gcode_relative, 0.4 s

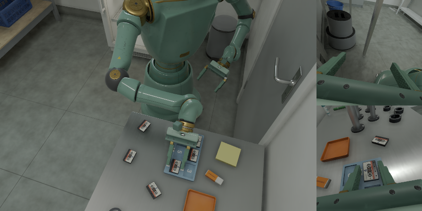R 689 -361 825, 60 -59 -54, -71 -71 0, 41. L 318 61 665, 24 -83 -51, -95 -30 4, 110. Camera 959 -561 1610, -54 27 -80, 46 89 -1

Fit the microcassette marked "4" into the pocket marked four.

T1 G91 G1 X0.0 Y0.4 Z-0.4 A0.0 B0.0 C0.0 S30.5
